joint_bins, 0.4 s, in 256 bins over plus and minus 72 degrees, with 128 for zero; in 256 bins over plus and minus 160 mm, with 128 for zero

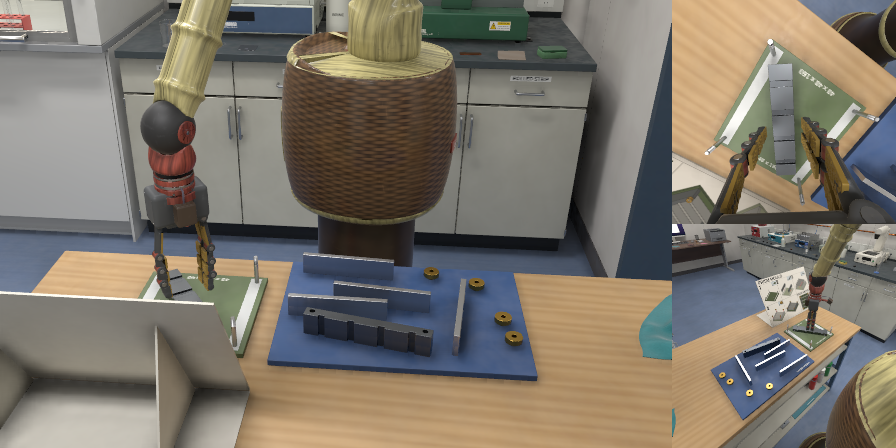R joints 106 45 30 73 0 32 -65, -152 -619 70, 0 1 -100, 67 74 1, 56. Torso joints 421. Base. Camera 407 -1542 749, -27 84 -48, 95 30 0

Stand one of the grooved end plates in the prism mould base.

128 132 129 125 128 126 128 108 128 128 128 128
